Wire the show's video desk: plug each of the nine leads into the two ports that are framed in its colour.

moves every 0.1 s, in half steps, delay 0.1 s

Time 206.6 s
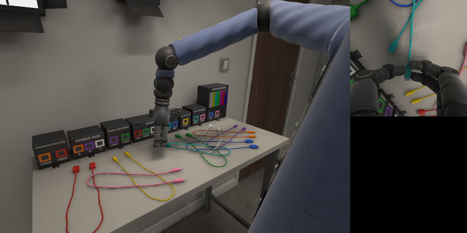C519 R481594435490599499515501401008t500482658i515509659m485515660e588465453

R498498499
hold
R501494498
R512482507500506500500
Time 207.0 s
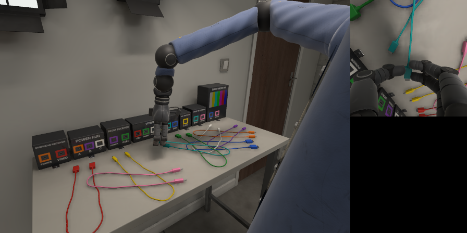C519 R481594435490599499515500401008t500482658i515509659m485515660e588464453

R527468521500514500500
R548454543500524500500
R567446560498532499500e581484495
R579444575497540500500e596484491
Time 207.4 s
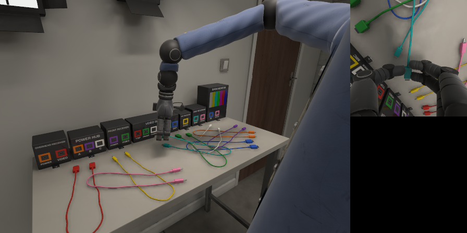C519 R486588440490599500505500400008t500482658i515509659m485515660e596462453

R585448579498544499500e597492490
R588458582498546499500e594504490
R590470583497546498500e587510489
R592484587496546499500e584516490
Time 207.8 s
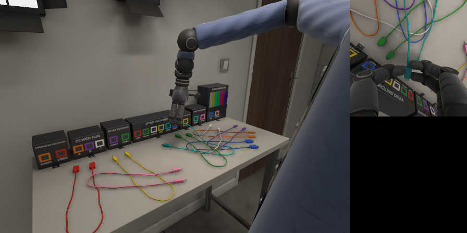C519 R504578457490599501474498403008t500482658i515509659m485515660e617460450

R593500588497548500500e579526490
R592516587498548499500e570532492
R590528583498546499500e562538493
R583538583498544499500e552540495
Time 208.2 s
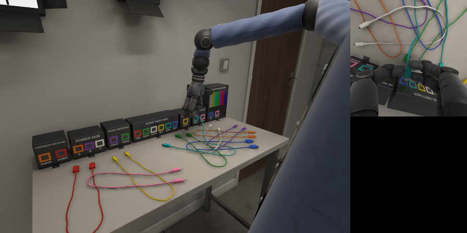C519 R524578477490599501443495418008t500482658i515509659m485515660e634464448

R572546580500540500500e537540498
R547552573500530500500e513538505
R520550562502520501500e491532511
R499540543503510500500
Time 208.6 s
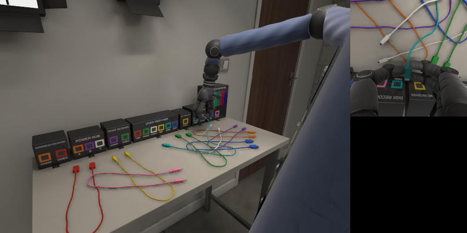C519 R539588494490599502422494437008t500482658i515509659m485515660e642472448

R490528525503504500500
R491512508
hold
hold
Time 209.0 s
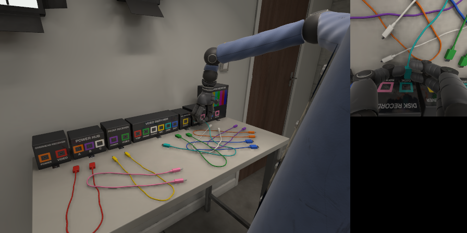C519 R538595501490599503419494442008t500482658i515509659m485515660e639475450

R500496497
hold
hold
R497496498
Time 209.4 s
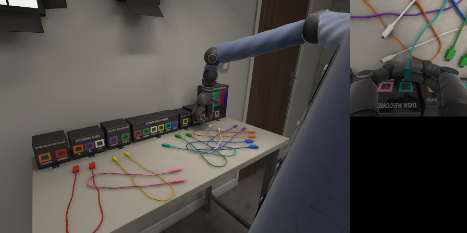C519 R538595501490599503419494441008t500482658i515509659m485515660e639475450

R497496498
hold
hold
R495496506
R489498514
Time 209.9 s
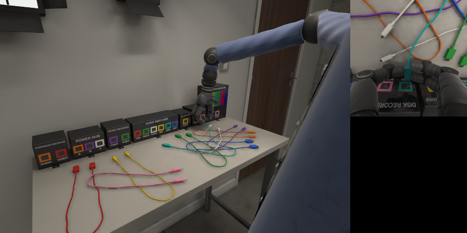C519 R538595501490599503419494441008t500482658i515509659m485515660e638475450

R485498519
R488498519
R490498515
R491500511
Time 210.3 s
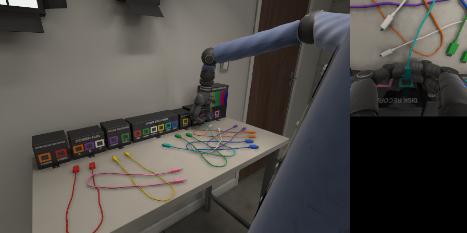C519 R536595505490599503419494441008t500482658i515509659m485515660e635476451

R492498507
R493496505
hold
hold
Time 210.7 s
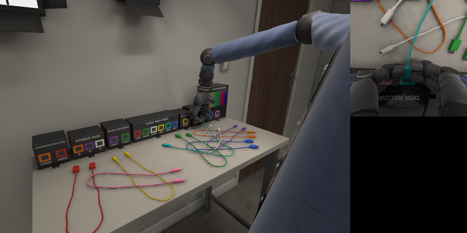C519 R535595507490599503419494441008t500482658i515509659m485515660e633476451

R492496507t500516491i500487494m500486493
R490496513t500522486i500482490m500481489
R487494513t500523485i500482489m500480489
R485492516i500481489
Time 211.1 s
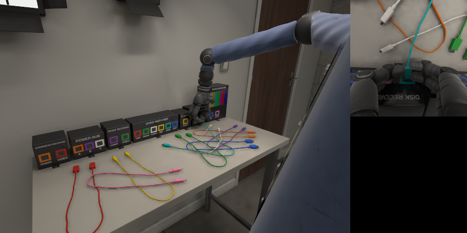C519 R534596508490599503419494441007t500482658i515509659m485515660e632476452

R487492513t500523485m500480489
R486494515500502500500
R486498515e479496504
R487502513
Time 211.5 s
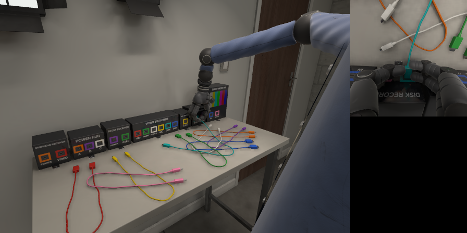C519 R534595508491600503419494441007t500482658i515509659m485515660e630476452

R491500508
R496498505
R496498502
hold
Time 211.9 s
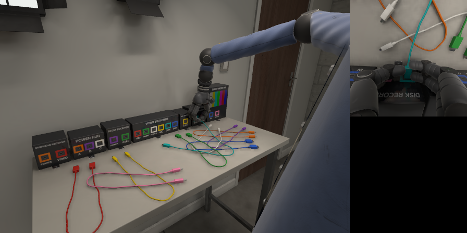C519 R534595508490599504419494441007t500482658i515509659m485515660e631475452

hold
Rt500522487i500483491m500482490
Rt500512493i500494496m500491495
Rt500500499i500507500m500502499
R495498503t500496500i500512501m500506500
Rt500495501i500513502m500507501
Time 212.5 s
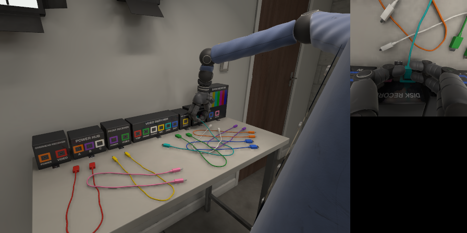C519 R534596508490599503419494441010t500481658i515512658m485516659e631475452

Rt500496501m500507501
Ri500503500m500507502
Rt500500501i500499500m500508502
R495482496t500498500i500501500m500511503
R500462490m500511503
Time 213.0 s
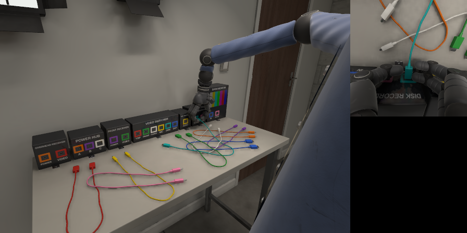C519 R534596509490599503419494441021t500477659i515522660m485518658e631475452

R506446467t500496499i500504500m500512502
R509444431500504497500t500497500m500508501
R486458408502506497500m500500499e515482491
R441478403502508497500m500495499e472480503
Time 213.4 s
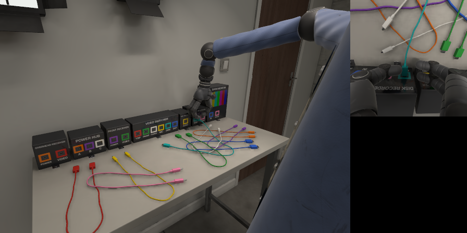C519 R535587502491599504419494442032t500473658i515525660m485531661e636472450

R406496406504510495500e429484516
R393510413504510495500e407494521
R402522421502508497500e408504520
R421532433501506498500e421514517
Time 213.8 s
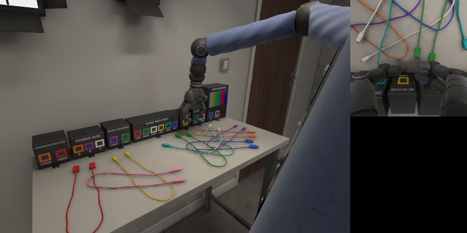C519 R519586483494599508415499448031t500472659i515526660m485527660e625468451

R444536451500504500500e443522514
R463532466500502500500e461520510
R482520481
R492508491
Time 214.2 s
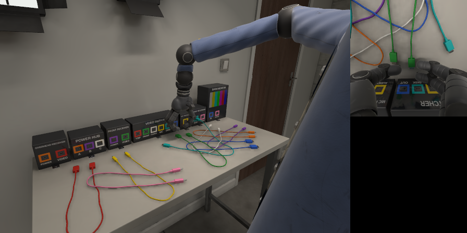C519 R506593472495599509413500451031t500472659i515526660m485527660e611470454

hold
hold
R500496497
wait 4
R502510497502494501500
